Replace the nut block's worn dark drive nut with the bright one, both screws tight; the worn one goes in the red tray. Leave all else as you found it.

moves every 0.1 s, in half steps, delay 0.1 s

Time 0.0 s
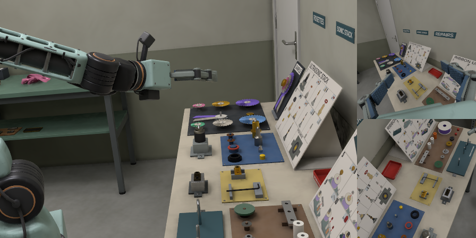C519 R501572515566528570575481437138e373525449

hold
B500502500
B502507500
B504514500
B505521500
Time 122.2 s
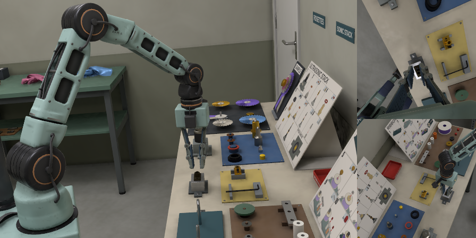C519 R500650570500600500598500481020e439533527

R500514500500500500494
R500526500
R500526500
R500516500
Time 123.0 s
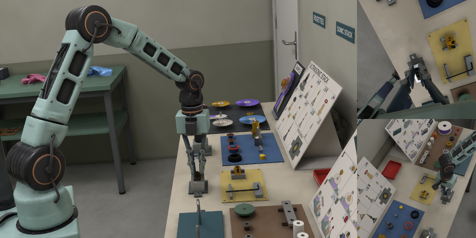C519 R500655570500600500598500481014e441535528

hold
hold
hold
hold
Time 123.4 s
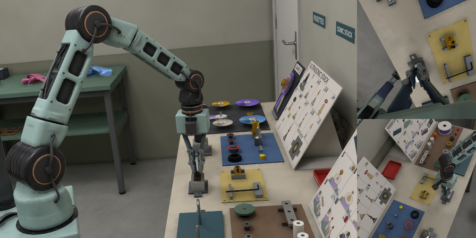C519 R500655570500600500598500481007e441535528

hold
hold
hold
R500500500500486500500
R498498501500474500500
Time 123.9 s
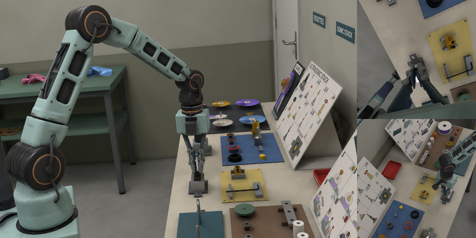C519 R500655570500600500599500485007e441535528

R498496501500468500500
R498494499500470500500
R500482500500482500500
R504470501
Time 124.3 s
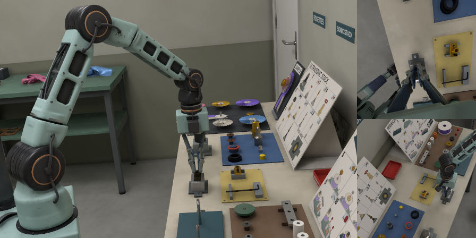C519 R499654570500600500600500504007e441534527

R528460511
R557462519500504500500
R586478528500510500500
R602498535500512500500
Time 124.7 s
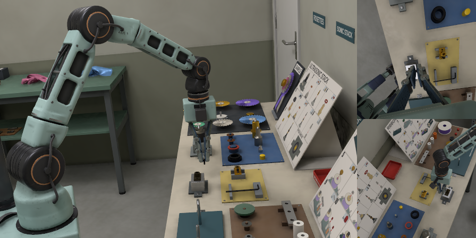C519 R510645574501600500600499502007e445537529

R607514539500512500500
R600522535501512498500
R572534526
R536542513502504499500
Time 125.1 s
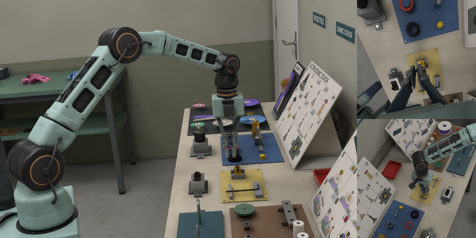C519 R529648581500600499600500495007e457550535

R513536504
R504526501
R500514500
hold
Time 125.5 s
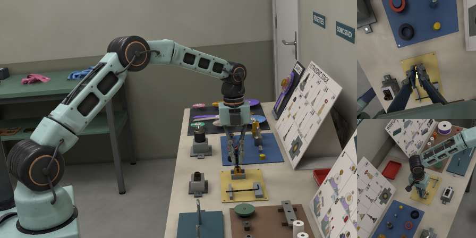C519 R532656582500600500600500494007e462557537

hold
R498504499
R498508499
R499510502499500498500
R499508502
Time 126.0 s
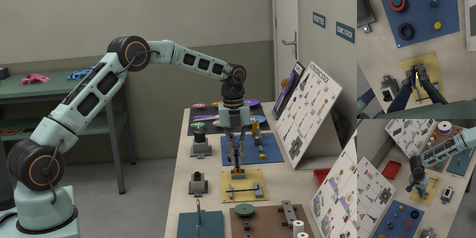C519 R532657581501600500600500494007e462557538

R500506500
hold
hold
hold
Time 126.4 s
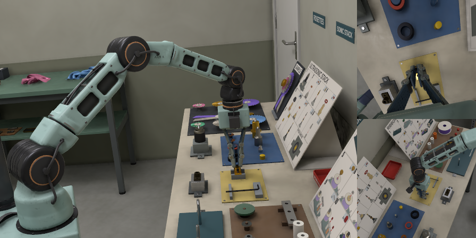C519 R532658582501600500600499494007e462557538

R500500500500500500510
R500500500500500500509
hold
hold
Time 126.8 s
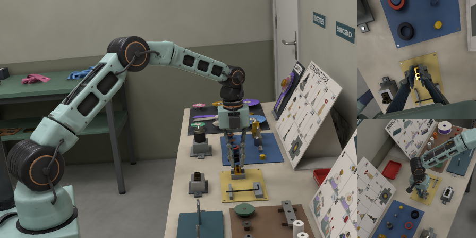C519 R532658582501600500600499494016e462557538

R500486500500500500516
R500462500
R484448491507506496500
R456450474519514491500
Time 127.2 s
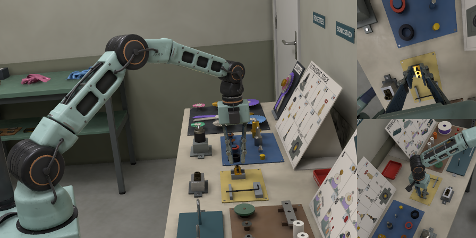C519 R532653582502600501600498493029e461555537

R435456459531520487500
R425470456542526486500
R427486457546528487500
R436494462541524489500
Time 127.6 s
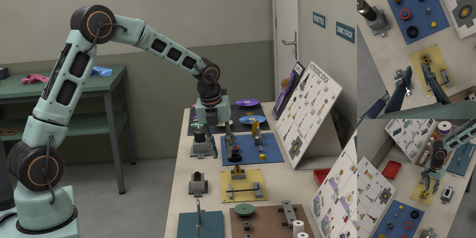C519 R518645573514596526597492475032e445534522

R449496468531518493500
R456498472528514496500
R458496475528514496500
R458496475526514495500e478486443
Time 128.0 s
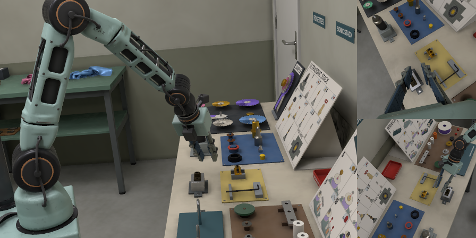C519 R507644566525585546592494460032e434525505

R450504470522512496500e478488449
R454510467519508499500
R468518480513504500500
R488526492
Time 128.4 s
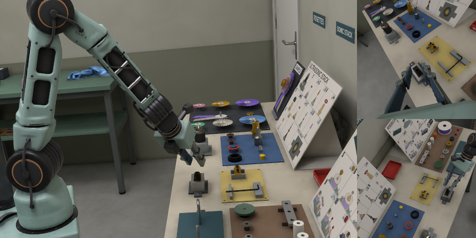C519 R497645559531577556588499452032e428522495

R498522499502500501500
R502508501
hold
hold
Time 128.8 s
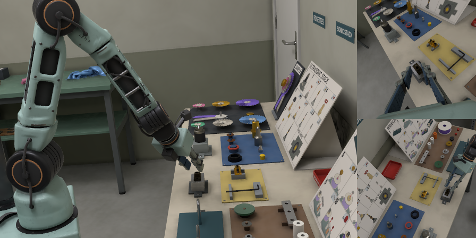C519 R497648559532576557588500452032e431523494

R505516510500500500492
R509530517
R511532518
R507522512
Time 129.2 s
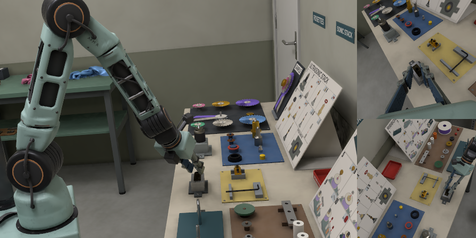C519 R498653562531576557588500452024e438525495

R503510505
R501502502
hold
R500498500498500499476
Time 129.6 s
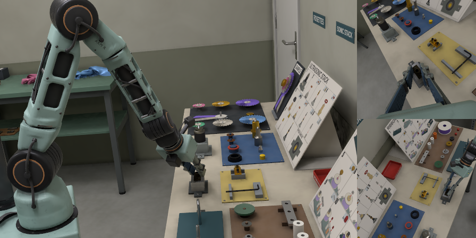C519 R499655563531576557588500452024e440526496

hold
R500500500500500500500
hold
hold
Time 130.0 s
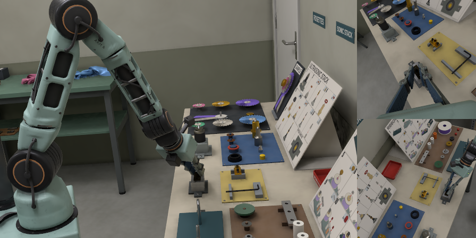C519 R499654563532576557588499452016e440526496

hold
hold
hold
R500484500
R504466499
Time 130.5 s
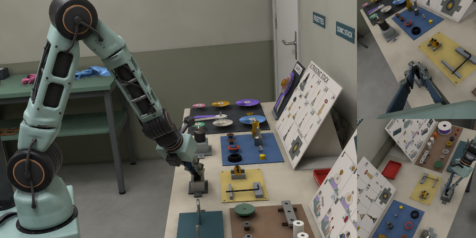C519 R499653563531576557588500452016e439526496

R521444498
R547438496500502500500
R576454490499508502500
R602476487499512502500
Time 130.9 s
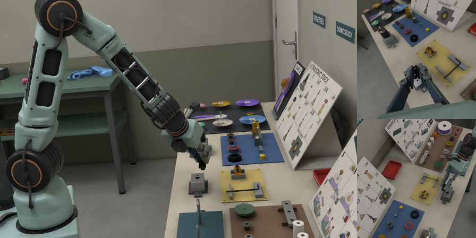C519 R508642562533576556586500450016e434524494

R615494485500516500500
R613500486498520499500
R615500487498522499500
R613502486498524499500
